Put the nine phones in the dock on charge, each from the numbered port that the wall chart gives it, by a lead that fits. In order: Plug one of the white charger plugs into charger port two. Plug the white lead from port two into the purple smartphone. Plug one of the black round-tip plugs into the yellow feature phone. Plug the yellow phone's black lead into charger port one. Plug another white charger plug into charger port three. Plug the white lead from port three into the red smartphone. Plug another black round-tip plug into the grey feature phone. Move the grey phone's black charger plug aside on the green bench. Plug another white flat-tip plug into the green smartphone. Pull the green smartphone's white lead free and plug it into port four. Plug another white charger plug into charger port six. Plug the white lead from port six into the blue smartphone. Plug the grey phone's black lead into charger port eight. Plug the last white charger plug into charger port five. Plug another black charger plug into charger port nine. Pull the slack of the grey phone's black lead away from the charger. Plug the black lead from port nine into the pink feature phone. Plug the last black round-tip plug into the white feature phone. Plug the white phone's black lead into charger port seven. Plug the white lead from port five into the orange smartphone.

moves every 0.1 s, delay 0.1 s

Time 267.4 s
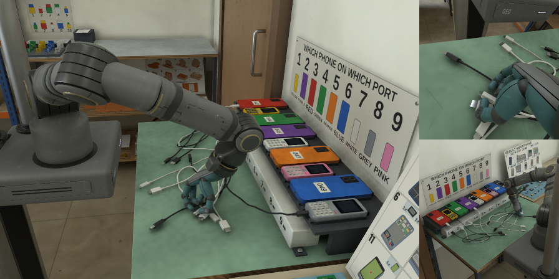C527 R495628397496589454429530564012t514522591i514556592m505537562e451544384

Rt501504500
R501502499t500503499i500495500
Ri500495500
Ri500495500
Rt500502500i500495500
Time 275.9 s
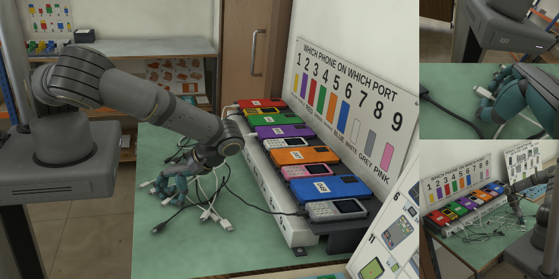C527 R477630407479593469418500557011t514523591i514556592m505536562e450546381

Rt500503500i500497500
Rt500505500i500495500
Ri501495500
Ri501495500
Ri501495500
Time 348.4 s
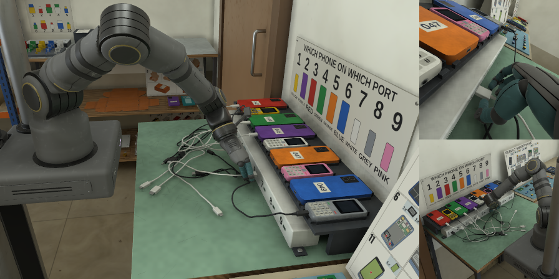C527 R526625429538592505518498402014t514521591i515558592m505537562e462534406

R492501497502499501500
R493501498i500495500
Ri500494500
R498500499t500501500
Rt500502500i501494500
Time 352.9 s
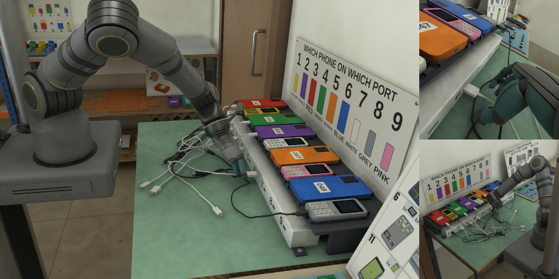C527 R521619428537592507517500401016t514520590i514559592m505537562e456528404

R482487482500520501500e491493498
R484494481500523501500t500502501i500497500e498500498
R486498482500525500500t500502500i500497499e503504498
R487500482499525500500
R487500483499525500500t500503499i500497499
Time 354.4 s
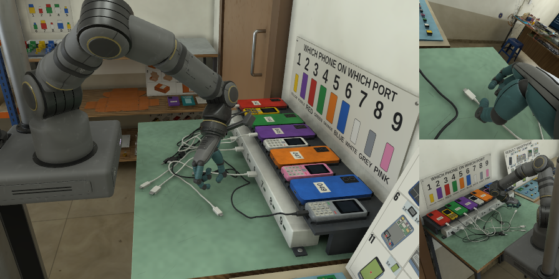C527 R503616405526593473426500433012t514522591i515557592m505537562e456530400

hold
hold
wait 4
R501501500
hold
hold
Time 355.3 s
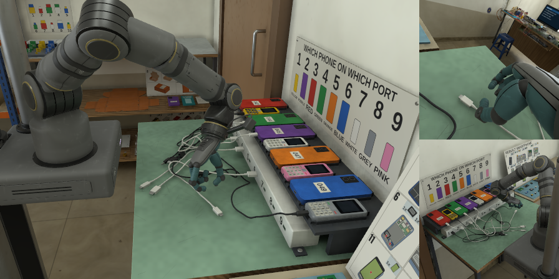C527 R502617404524593471422500437012t514522591i515557592m505537562e456531400

hold
R503508496500503500500
R507517492500507501500
R509524490500509501500
R509525490500508500500
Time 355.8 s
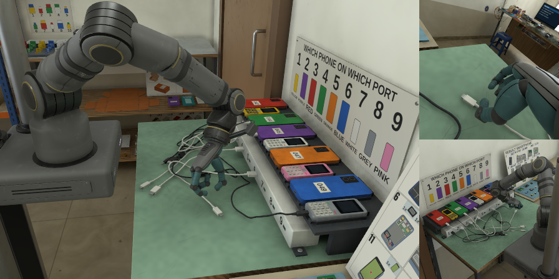C527 R504621402521593470419500442012t514522591i515557592m505537562e459535399

R507522493500506500500
R504518495
R502514498500502500500
R501512499
R500508500
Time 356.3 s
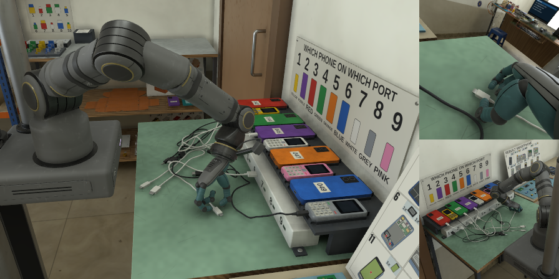C527 R506628400519593468415500447012t514522591i515557592m505537562e463541399

hold
hold
Rt500503500i500497500
Rt500505500i500495500
Ri500495500
Ri500495500
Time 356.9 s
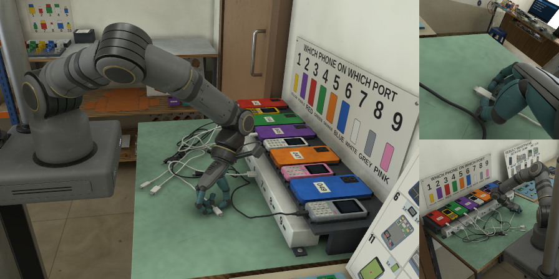C527 R506630400520593468415500447007t515526590i515553592m505537562e463541399

Ri501495500
Rt500501500i501495500
Rt500497500i500499500
Rt500500499i500498499m500500499
Rt500502498i500498498m500500497
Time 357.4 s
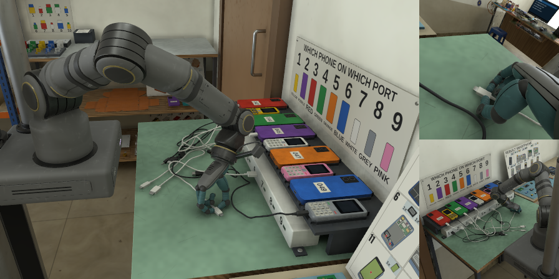C527 R506630400520593468415500447004t515526590i515549592m505537562e463541399

hold
Rt500503499i500497499m500500497
Rt500502500i500498500m500500497
hold
hold
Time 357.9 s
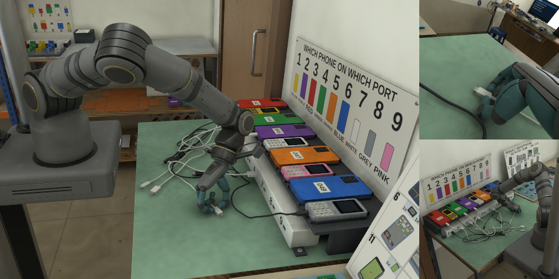C527 R506630400520593468415500447003t515527590i515548592m506537558e463541399

R502496492500501500500t501503499
R503492484500503500500t501505498i501495497m500500499
R503490476500505500500t501506498m500500498
R502490471500506500500i501494497m500500497
R500492467500508500500e492500488
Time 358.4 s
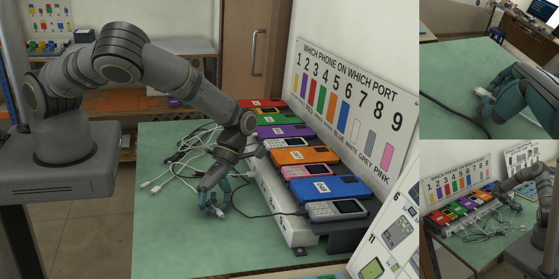C527 R506627395518593468413500450003t515527590i515548592m506537556e461540397

R500493464500509500500m500501498e492502487
R499495463499509500500e492503487
R499495462499508500500
R499495463499507500500
R500495464500506500500
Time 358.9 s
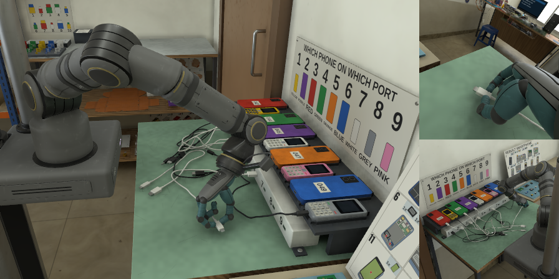C527 R506625380514593465408500460003t515527590i515548592m506538553e458541393

R500495465
R501494466
R501494467
R502494468
R502494468
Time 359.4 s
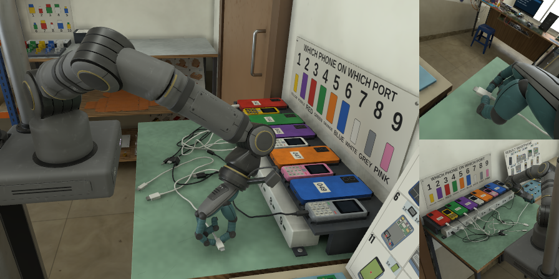C527 R506623366513593465407500464003t515527590i515548592m506538553e456542390

R502494471
R501495479
hold
hold
hold
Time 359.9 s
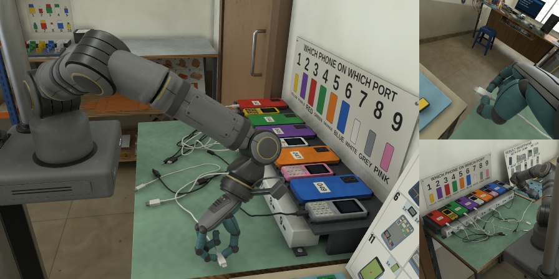C527 R507621357513593465407500464003t515527590i515548592m506538553e455542388

hold
hold
hold
hold
hold
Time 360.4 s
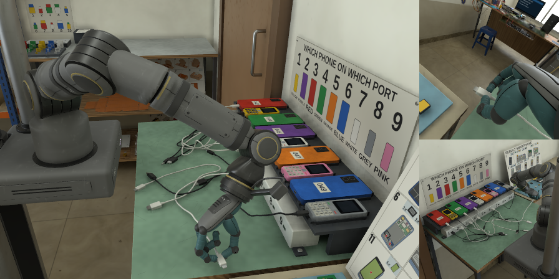C527 R507621357513593465407500464003t515527590i515548592m506538553e455542388

R500496505500495500500
R499491510500489500500
R499486516500482500500
R499483520500478500500t500507498i501493496m500500499
R500483522500476500500t501508497i502492495e481474505
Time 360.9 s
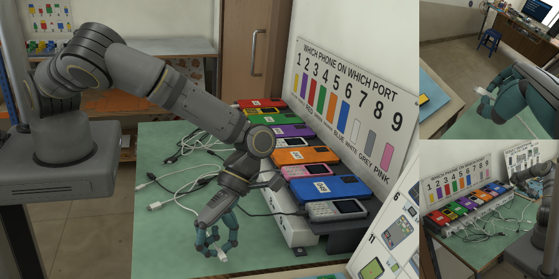C527 R507618360518593467412500452003t515527590i515548592m506538553e452536389

R501485522500475500500t501509496i502491494
R504489521501475500500t501510495i502489494
R506493521501475500500t501512495i502488493
R508495520500475500500t501513494i502487492
R509496520500474500500
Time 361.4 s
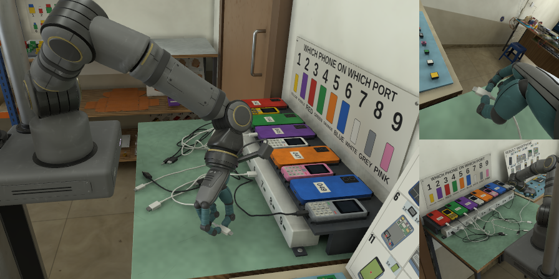C527 R508613369528593475434500425003t515528590i516548592m506538552e446528392

R509497520500474500500t501509496i502491494
R509497520500474500500t501508496i502492495
R510497520500475500500t501506497i501494496
R510497520500475500500e489491503
R510497520500475500500t501506498
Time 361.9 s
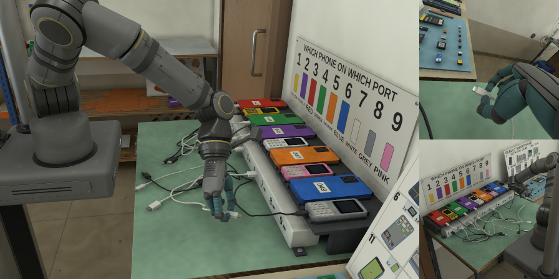C527 R512612378535593487465500406003t515528590i517548592m506538552e442523395

R511497520500474500500
R516498520500476500500
R523499519500479501500
R528501517500483501500
R532502515500486501500
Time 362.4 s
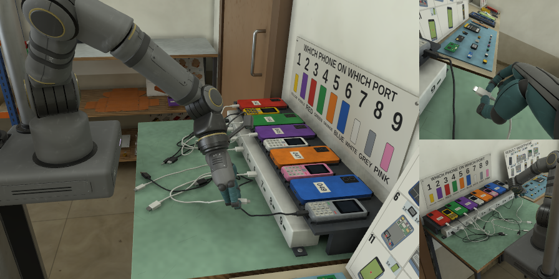C527 R519611386537593499498499400003t515527591i516548592m506538552e441522395

R533502513500489501500
R531502512499490501500e517515496
R522502509t501507497i500493496
hold
Rt501506498i501494497
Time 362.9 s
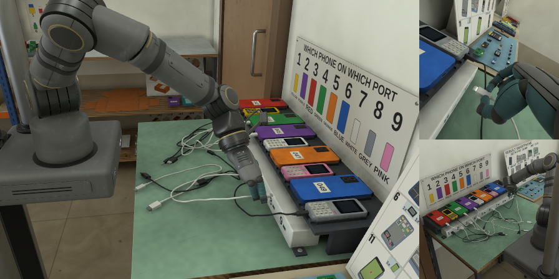C527 R530612392535594503512499401003t515527591i515548592m506538552e447527394

hold
hold
R506499500500498500500
R512499501500496501500
R517499502500495501500
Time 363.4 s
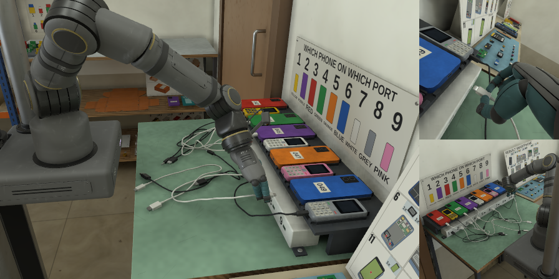C527 R531612392535594503513499401003t516527591i516548592m506538552e447527394

R519500503500495501500
R519500503500495500500
R518500503500495500500
R516499503500496500500
R513499502500497500500
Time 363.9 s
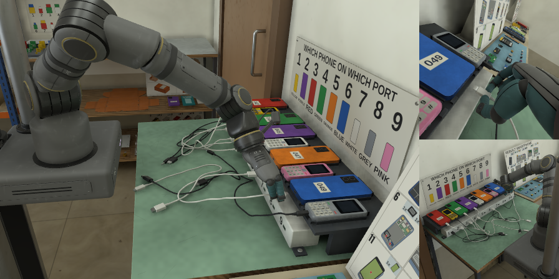C527 R539612393534594506520499402003t516527591i516548592m506538552e451530394

R510499502
R507500502
R505500501
Rt501507497i501493496
Rt501508496i501492495
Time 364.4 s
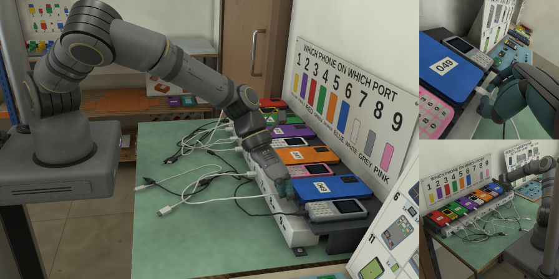C527 R542612394534594506522499402003t515527591i516548592m506538552e453532394

Rt501509496i501491495
Rt502511495i502490494
Rt502512494i503489493
Rt502513493i503488492
hold
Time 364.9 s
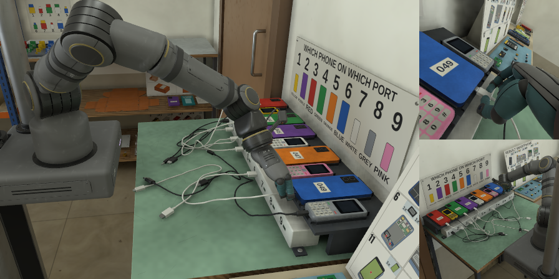C527 R542612394534594506522499403003t515527591i515548592m506538552e453532394

hold
R502500501t502516491i503485490
Rt504522486i505480485m500500501
R503500501t504523485i505479484
R504500501t504524485i505478483
R505500502t504524484
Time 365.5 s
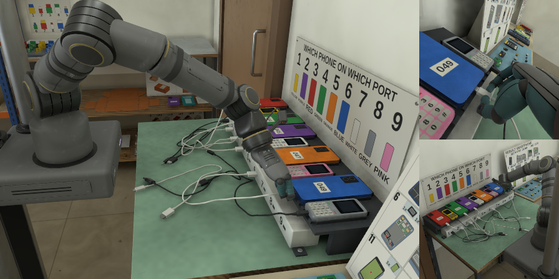C527 R542612394534594506522499403003t515528591i515548592m506538553e453532394

hold
R505500502
R505500502
R505500502
hold
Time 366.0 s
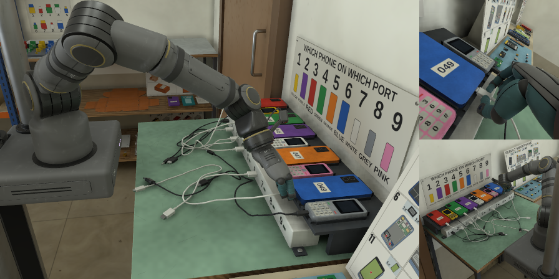C527 R542612394534594506522499402002t515528591i515548592m506538553e453532395

hold
hold
hold
hold
hold
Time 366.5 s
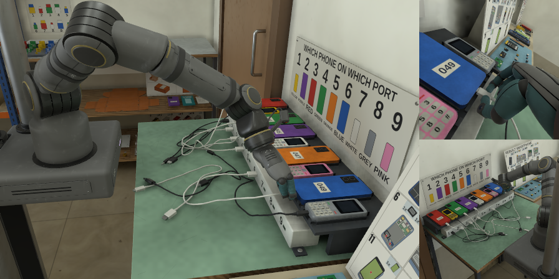C527 R543612394534594506522499402002t515528591i515548592m506538553e453532395

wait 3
R504500502
R505500502
hold
R505501502
R506500503
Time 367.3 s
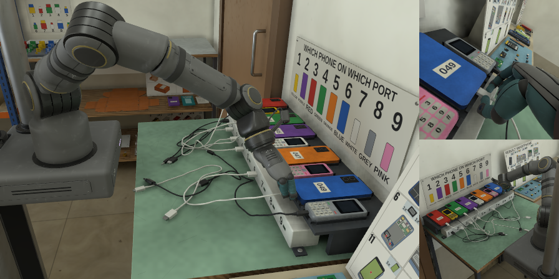C527 R543612394534594506522499402002t515528591i515548592m506538553e454533395

R507500503
hold
R506501502
hold
hold
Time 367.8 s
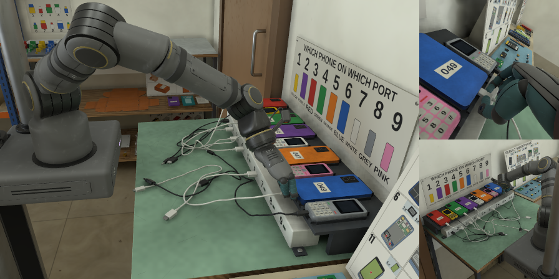C527 R544612394534594506522499402002t514528591i515548593m506538553e454533395

Rt505522485i505479483m500500499
R506500502t505519488i505482486
Rt505517490i504483488
Rt505516491i504485489
R503500501t504514492i503486490
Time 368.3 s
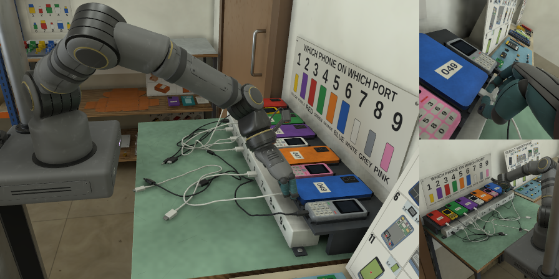C527 R544612394534594506522499402002t514528591i515548593m506538552e454533395

R499500500t504514493i503487491
R497499499t503513493
R496499499t503513494i503488492
Rt502512494
Rt502509496i502492495
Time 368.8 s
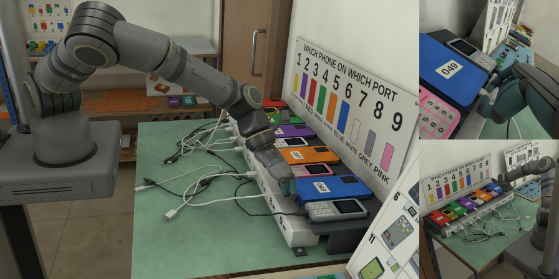C527 R543612394534594507522499403003t516527591i515547592m506538552e453532395

Rt501506497i501494496
Rt500507497
hold
Ri501493496
Rt500504498i501496498
Rt501500500i500499500
Rt500499500i500501500
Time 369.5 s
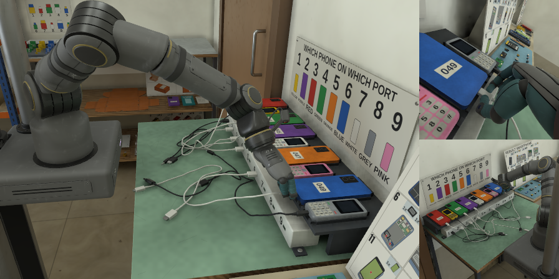C527 R543612394534594506522499403003t516527591i515548592m506538552e453532395

Rt500498500i500502500
Rt500498500i500503500
R500500500t500497500i500503500
Rt499493500i499509499m500499504
Rt498494500m500499505
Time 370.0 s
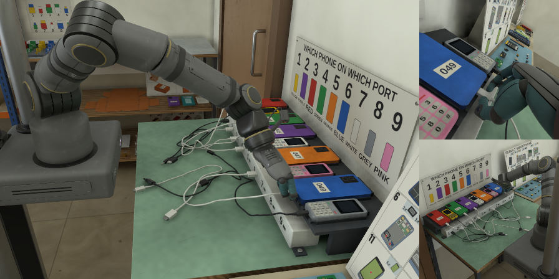C527 R543612394534594506522499403010t516522591i515553592m506537553e453532395

Rt498497499m500500506
Rm500500505
Rm500500505
hold
R497494500500501500500
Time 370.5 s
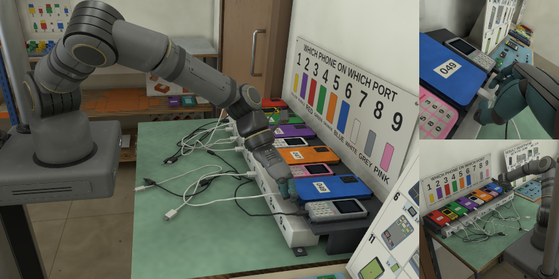C527 R543612394534594506522499403016t514519590i514559591m506537562e453532395

R492483500501504500500
R486475501501509499500e488486503
R482473502501516498500
R481478504501521498500
R483484506501524498500
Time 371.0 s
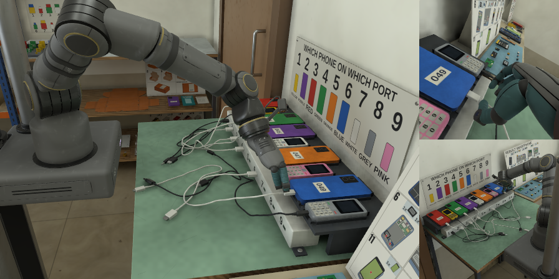C527 R538604394536593502508500400016t514519590i514559591m506537562e449527397

R485490508500524499500
R487496509500525500500
R489499510500525500500
R490501510500525500500
R491502510500525500500
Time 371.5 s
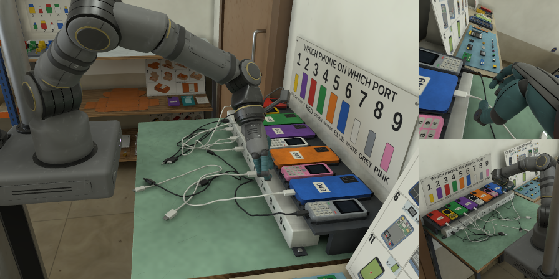C527 R532602397536593490473500404016t514519590i514559591m506537562e454527401

R491502510500525500500
R491502510500525501500
R490502510500525501500
R490502510500525501500
R490502510499525500500e515515507
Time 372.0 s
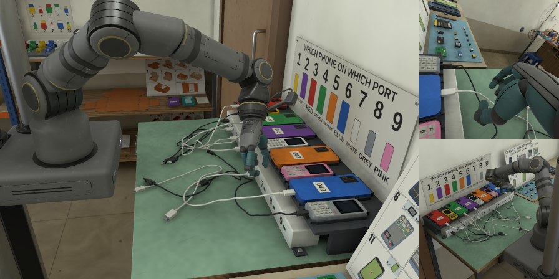C527 R528602401530593478441500419016t514519590i514559591m506537562e460532406

R491502510500525500500
R491502510500525500500
R491502510500525500500
R491502510500525501500e511509513
R490501510500525501500e510506516
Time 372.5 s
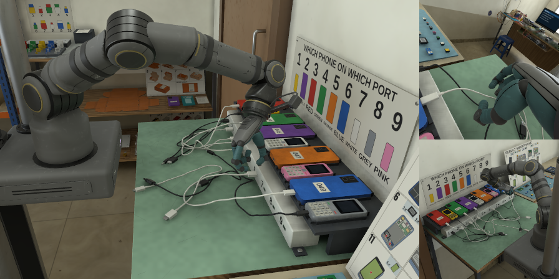C527 R524603405521593469417500445016t514519590i514559591m506537562e466537409

R491501509500525500500e509504517
R491501509500525500500
R491501509500525500500
R491502509500525500500
R491502510500525500500
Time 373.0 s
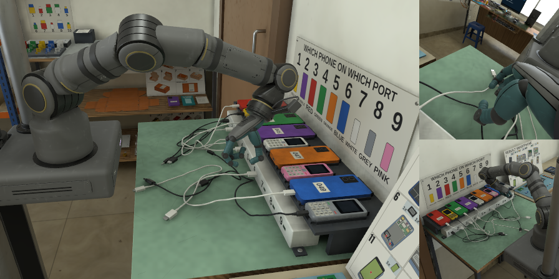C527 R520604409509593464403500477016t514519590i514559591m506537562e469540413

R491502509500525500500
R491502509500525500500
R490502509500525500500
R490501509500525500500
R490501509501525501500
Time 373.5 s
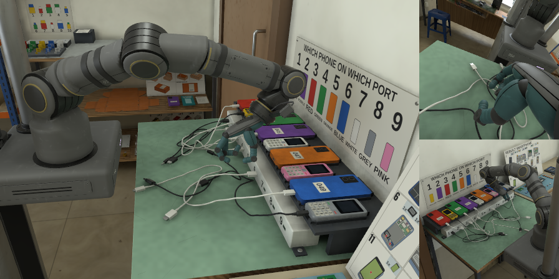C527 R515605413496593462401501513016t514519590i514559591m506537562e470543413

R491501508501525501500
R491502508501525500500
R491502509500525500500e497502487
R491501509500525500500
R491501509500525500500
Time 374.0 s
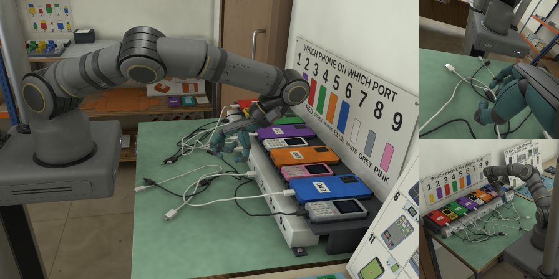C527 R511605417483593467411500546016t514519590i514559591m506537562e469544409

R490503510500525500500
R489506513500525500500e492498483
R489511518501525500500e491502479
R488518525501525500500e492508476
R488521529501523500500e491510476
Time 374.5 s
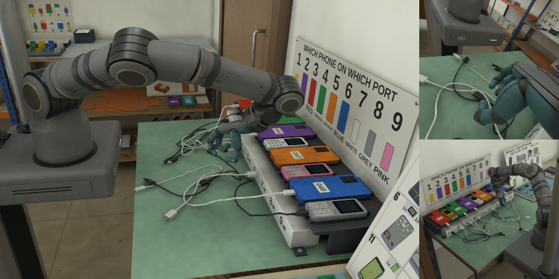C527 R507609423473593474433501574016t514519590i514559591m506537562e466544402

R489521528501520500500e494512479
R492515522501515500500e495510484
R495509513
hold
hold
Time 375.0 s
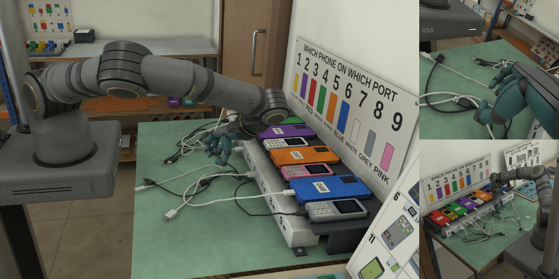C527 R503615431468593481449500586016t514519590i514559591m506537562e464547396

hold
hold
R500500500501499501500t499495500i499506500
R499500500502499501500t498489501i498512500e501507496
R497500501504497503500t499485507i499516507e501513494
R496500502507496504500t499485511i499516513
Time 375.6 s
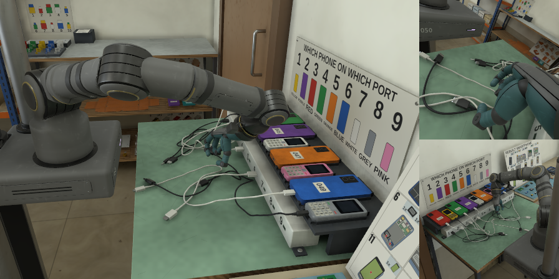C527 R503615432467593483448498585031t513510593i513570594m506537562e464549395

R494501503509494505500t501489511e503520494
R493501503510493506500t500495506e503523494
R492501503511493507500
R492501503511493508500t499499501
R493501503510493508500
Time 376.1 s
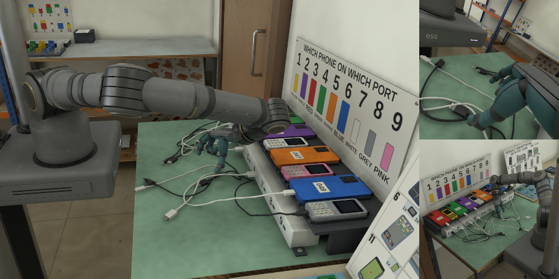C527 R500615433460591492441481579047t513499604i512580605m506537562e465557393

R494501503509494508500
R495501503507495506500t500499500
R497501502505497504500
R498507501503498503500
R498513501503499503500
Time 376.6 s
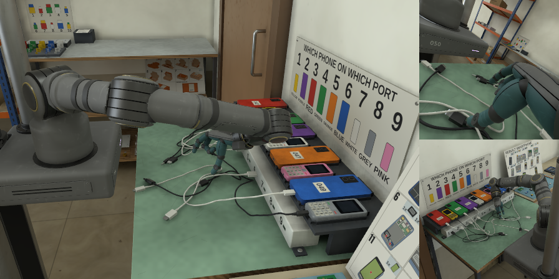C527 R498616434453588498438469573048t512498604i512580605m506537562e467562394

R497516503
R495513506502500502500
R493508509
R490504511
R489502512
